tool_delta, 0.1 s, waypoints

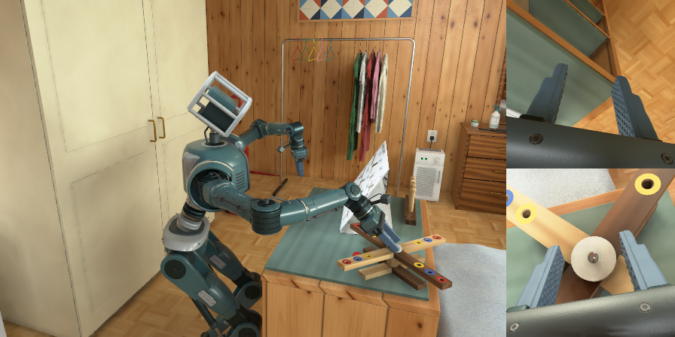R 436 601 1078, 67 69 -27, -37 0 -93, 55. L 215 585 1728, 14 99 4, -12 -2 99, 44. Base. Camera 1544, 0 31 95, 100 1 0

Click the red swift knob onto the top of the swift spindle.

R513499466499500500489 L500500500500500499500 B500500500
